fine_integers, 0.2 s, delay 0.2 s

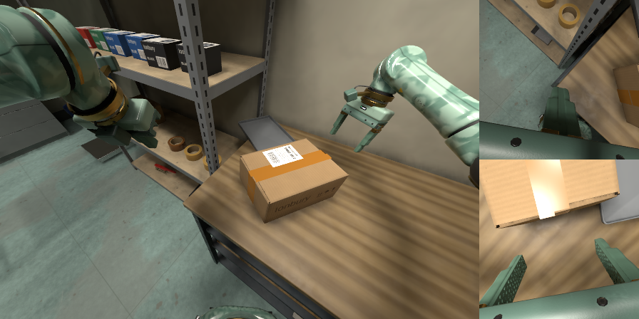R 589 -320 175, -9 18 -98, 91 41 -1, 90. L 429 223 267, 43 0 -90, -1 -100 0, 0. Base. Head 3 45. Camera 154 5 498, 71 4 -71, 5 -100 0
58853,-31989,17530,-16130,-24821,-1553,9007,42902,22256,26705,-30657,83,-6857,0,0,0,0,535,7858

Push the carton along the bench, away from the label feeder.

58077,-29885,9779,-15845,-25057,-1583,9037,42939,22237,26688,-30655,84,-6849,0,10,-8,2,530,7858
